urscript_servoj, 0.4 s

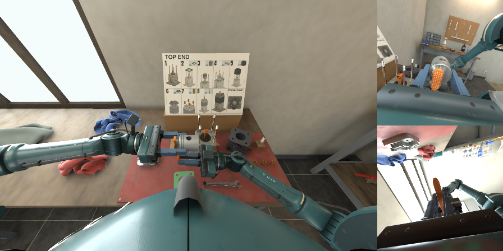R joints 14 34 -47 103 -49 44 -98, 345 27 168, 1 100 7, -100 1 -1, 13. L joints 64 59 -93 122 4 26 -122, 339 17 276, 0 -100 0, -100 0 0, 49. Torso joints 448. Base. Head 0 46. Camera 110 0 591, 70 0 -72, 0 -100 0
servoj([0.2476, 0.5871, -0.8257, 1.7996, -0.8521, 0.7614, -1.7079]) # right
rq_move(225) # right
servoj([1.1142, 1.0277, -1.6287, 2.1342, 0.0626, 0.4623, -2.1365]) # left
rq_move(142) # left
set_torso([0.448])
set_base([0.000, 0.000, 0.0000])
set_head([-0.0014, 0.8010])

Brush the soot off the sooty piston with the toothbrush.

servoj([0.2192, 0.5973, -0.8394, 1.8065, -0.8307, 0.7530, -1.7541]) # right
rq_move(255) # right
servoj([1.1148, 1.0310, -1.6281, 2.1357, 0.0630, 0.4639, -2.1361]) # left
rq_move(167) # left
